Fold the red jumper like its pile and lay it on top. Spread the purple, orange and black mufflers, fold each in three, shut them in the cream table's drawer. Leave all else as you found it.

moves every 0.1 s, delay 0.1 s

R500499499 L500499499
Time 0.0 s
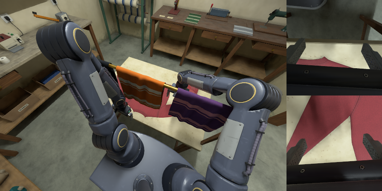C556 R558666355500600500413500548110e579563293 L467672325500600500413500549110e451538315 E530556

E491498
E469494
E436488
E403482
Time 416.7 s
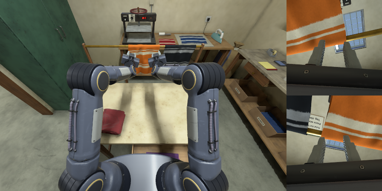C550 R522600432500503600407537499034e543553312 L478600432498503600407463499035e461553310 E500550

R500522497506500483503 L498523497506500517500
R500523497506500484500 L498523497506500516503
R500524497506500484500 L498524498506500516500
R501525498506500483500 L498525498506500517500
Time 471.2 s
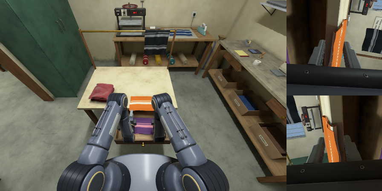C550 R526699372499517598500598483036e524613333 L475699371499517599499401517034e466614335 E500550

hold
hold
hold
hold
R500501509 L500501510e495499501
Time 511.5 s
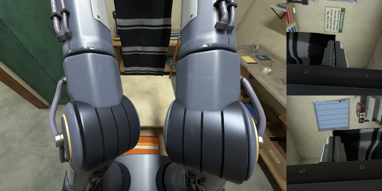C550 R522490387492500600500600500002e521534264 L474491386506500600500400500002e485537266 E500550

hold
hold
hold
hold
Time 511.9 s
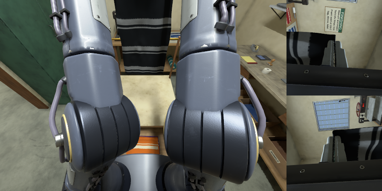C550 R522490387492500600500600500002e521534264 L474491386506500600500400500002e485537266 E500550

hold
hold
hold
hold
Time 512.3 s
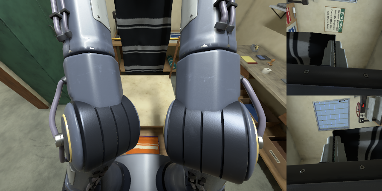C550 R522490387492500600500600500002e521534264 L474491386506500600500400500002e485537266 E500550

hold
hold
hold
hold
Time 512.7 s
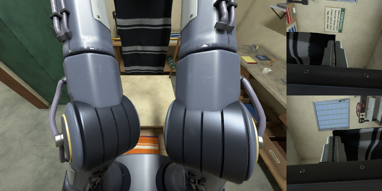C550 R522490387492500600500600500002e521534264 L474491386506500600500400500002e485537266 E500550

hold
hold
hold
hold
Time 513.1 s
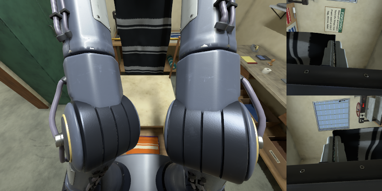C550 R522490387492500600500600500002e521534264 L474491386506500600500400500002e485537266 E500550

hold
hold
hold
hold
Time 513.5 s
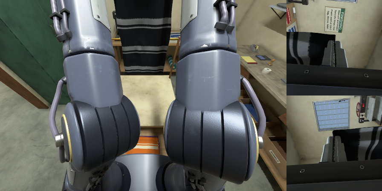C550 R522490387492500600500600500002e521534264 L474491386506500600500400500002e485537266 E500550

hold
hold
hold
hold
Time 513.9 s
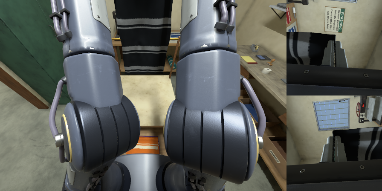C550 R522490387492500600500600500002e521534264 L474491386506500600500400500002e485537266 E500550

hold
hold
hold
R500505506 L500505506
R501511514 L500511514
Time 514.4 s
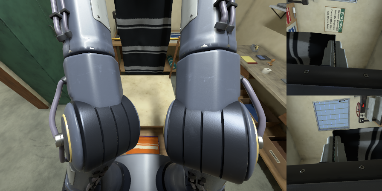C550 R521491388492500600500600500002e521535265 L474491387506500600500400500002e485537267 E500550

R502519524 L501519524499500500500
R501523528499500500500 L501523528
R501525529 L501525529
R501526528499500500500 L501526529499500500500e502507520
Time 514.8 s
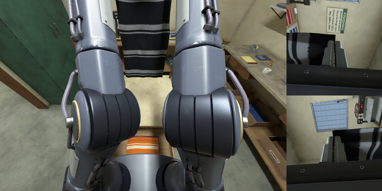C550 R522501400492501600500600499002e522536271 L474501399506501600500400501002e485539273 E500550

R501526528 L500527528e502508522
R501527528 L501527528e501508521
R501527527499500500500 L500527527499500500500e499508521
R501527526 L501527526e499509521
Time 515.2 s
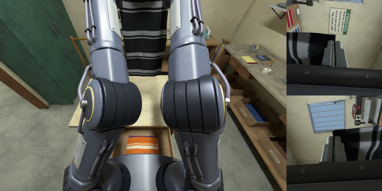C550 R522512412492502600500600498002e522538280 L474512412506502600500400502002e485542282 E500550

R501528526499500500500 L501528526e499510521
R501529526 L500529526e498510521
R500528524 L500528524499500500500
R500529524499500500500 L500529524
